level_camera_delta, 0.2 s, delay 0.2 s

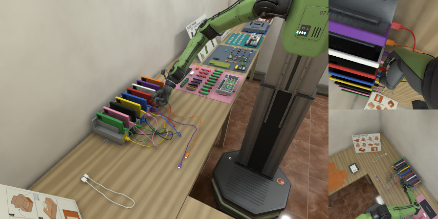R -87 696 915, -75 6 -66, 10 99 -2, 0, tips 18 36 105, 20 58 108, 7 44 63, -10 42 56. Base. Camera 789, -2 63 78, 100 2 0

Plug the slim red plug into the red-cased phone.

R502500505501500499500t501509496i501490495m500500500r500500500 B500500500
